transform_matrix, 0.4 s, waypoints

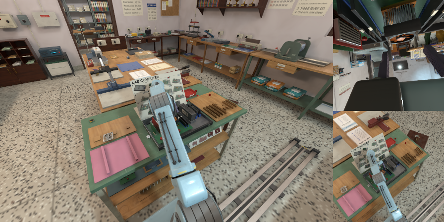R 580 -219 115, -70 1 -71, -1 -100 0, 69. Base. Camera 14 139 667, 67 -41 -62, -52 -85 0
matrix: 0.712 -0.012 -0.702 0.580 -0.008 -1.000 0.009 -0.219 -0.702 -0.001 -0.712 0.115; gripper: 0.069
base: 0.000 0.000 0.000

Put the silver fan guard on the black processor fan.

matrix: 0.767 0.135 -0.627 0.591 0.163 -0.987 -0.013 -0.167 -0.621 -0.092 -0.779 0.134; gripper: 0.072
